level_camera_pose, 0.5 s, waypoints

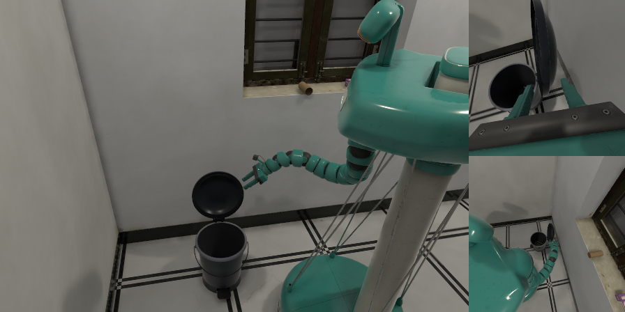R 68 963 1320, -76 64 -3, -8 -5 100, 55. Camera 1457, 1 52 86, 100 -1 0
R517741580424564497492495600055

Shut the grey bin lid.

R512745575422562498489490599055
